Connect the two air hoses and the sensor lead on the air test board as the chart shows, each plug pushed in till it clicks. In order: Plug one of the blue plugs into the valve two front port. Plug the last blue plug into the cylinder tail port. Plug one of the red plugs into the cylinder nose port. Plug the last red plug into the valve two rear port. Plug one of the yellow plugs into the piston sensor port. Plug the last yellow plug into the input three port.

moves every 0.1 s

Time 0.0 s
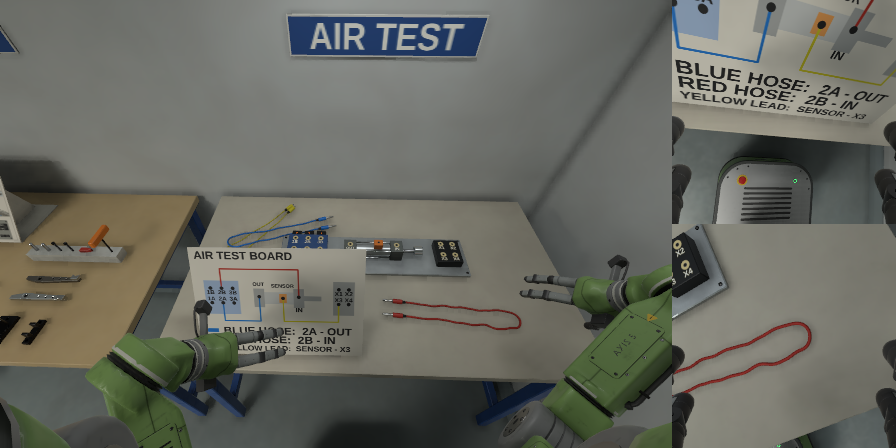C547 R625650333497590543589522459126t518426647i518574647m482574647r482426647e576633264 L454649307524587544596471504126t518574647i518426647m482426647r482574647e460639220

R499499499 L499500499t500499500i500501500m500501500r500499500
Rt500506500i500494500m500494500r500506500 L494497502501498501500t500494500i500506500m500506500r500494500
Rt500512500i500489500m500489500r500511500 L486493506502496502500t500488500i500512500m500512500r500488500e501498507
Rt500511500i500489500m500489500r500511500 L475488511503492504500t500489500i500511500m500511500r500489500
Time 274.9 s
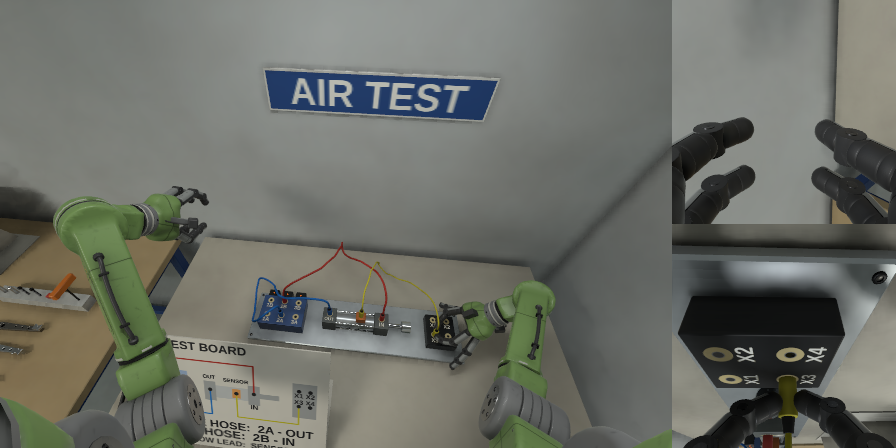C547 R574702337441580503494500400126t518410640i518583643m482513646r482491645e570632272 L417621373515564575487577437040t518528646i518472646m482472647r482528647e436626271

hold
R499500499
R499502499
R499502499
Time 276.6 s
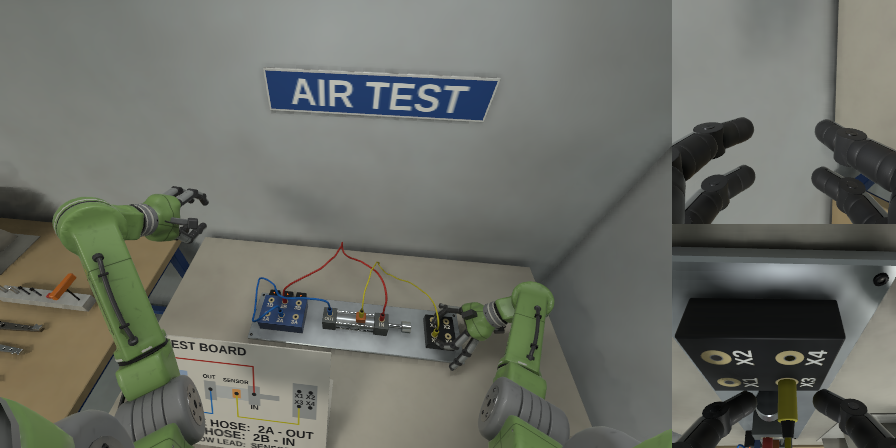C547 R574703337441581504494500400126t518411640i518584642m482528646r482472646e570632272 L417621373515564575487577437040t518528646i518472646m482472647r482528647e437626271

Rt500501500
hold
R501498499t500517506i500487505m500510500r500490500
R504492499t500522506i500481505
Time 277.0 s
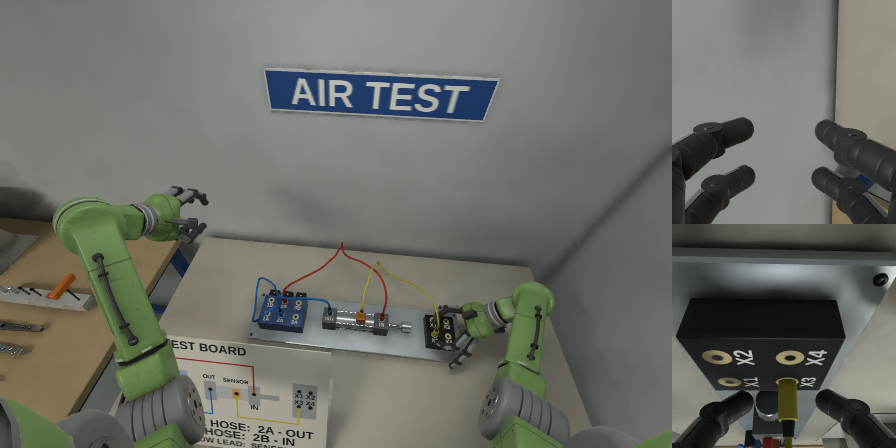C547 R574703337441581504494500400126t518422644i518577645m482532646r482467647e570632272 L417621373515564575487577437040t518528646i518472646m482472647r482528647e437626271

R509483498t500522504i500480503
R515472498t500517501i500486501
R520464498t500516500i500488500
R522458498500500501500t500515500i500488500
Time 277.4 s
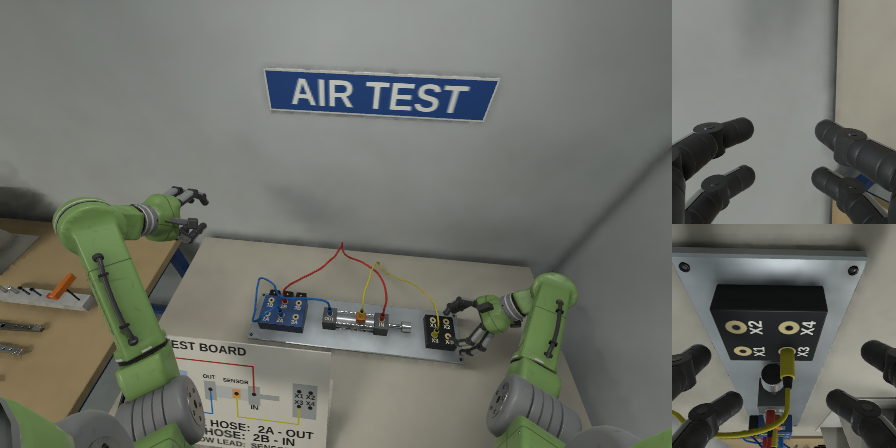C547 R581691336441581504494501400094t518447647i518557647m482538646r482462647e572628272 L417621373515564575487577437040t518528646i518472646m482472647r482528647e437626271

R521457497499500502500t500513500i500488500
R519456497499500503500t500511500i500488500
R517456497499500503500t500508500i500488500
R515460498t500501500i500495500m500496500r500504500
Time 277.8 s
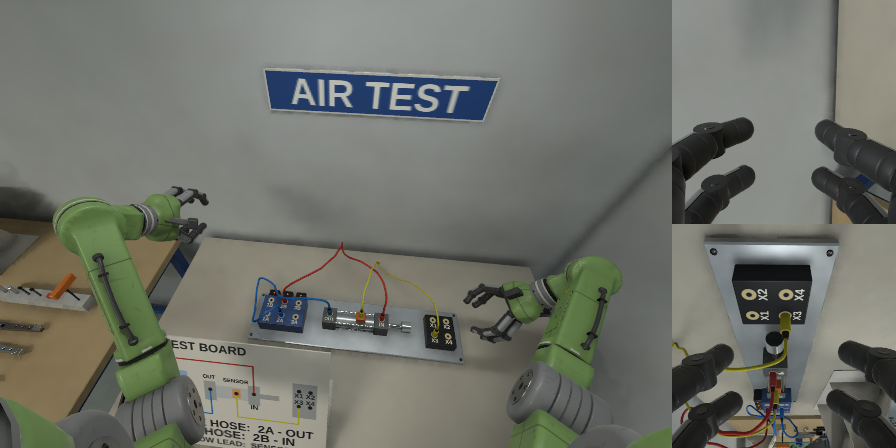C547 R589672336439579504493500400066t518460647i518542647m482538646r482462647e577619274 L417621373515564575487577437040t518528646i518472646m482472647r482528647e437626271

R512466498500499500500t500508499i500485499m500485498r500516498
R508475499500499498500t500502500i500496500m500501500r500499500
R505483499500499498500
R502491499
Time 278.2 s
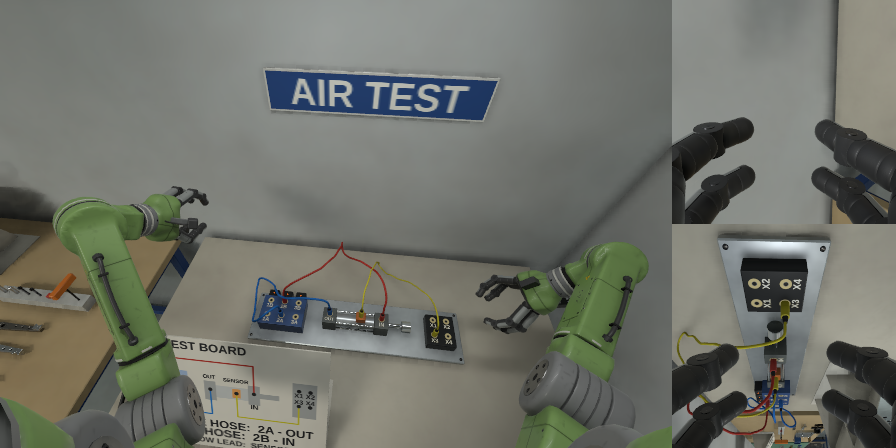C547 R592663336441580504494500400058t518463647i518537647m482536646r482464646e579611275 L417621373515564575487577437040t518528646i518472646m482472647r482528647e437626271

hold
R499500499500500500500
hold
hold
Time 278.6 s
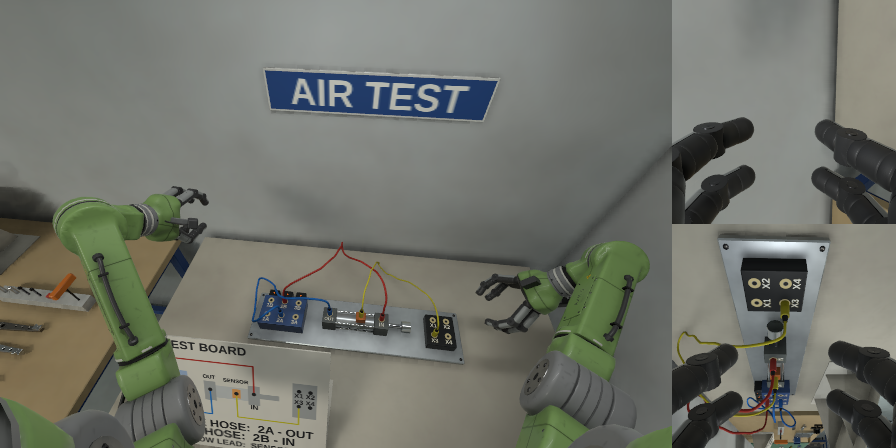C547 R592663336441580504494500400059t518462647i518537647m482538646r482462646e579611275 L417621373515564575487577437040t518528646i518472646m482472647r482528647e437626271

hold
hold
R500499499
hold
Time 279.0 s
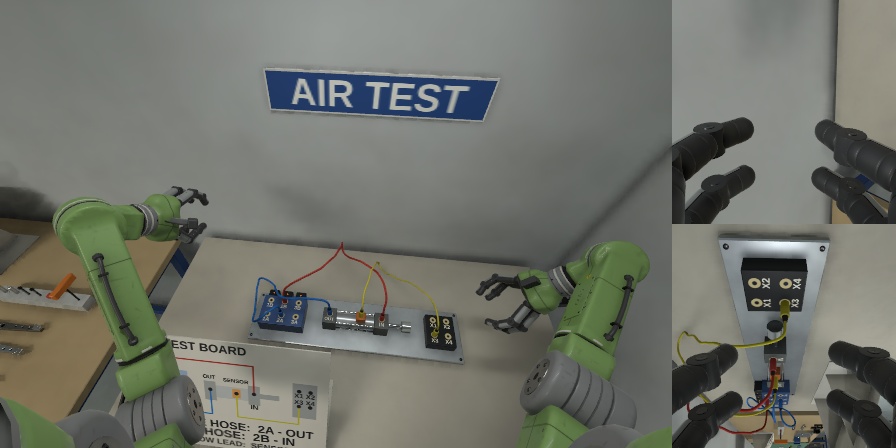C547 R592663336441580504494500400059t518462647i518537647m482538646r482462646e579611275 L417621373515564575487577437040t518528646i518472646m482472647r482528647e437626271

hold
hold
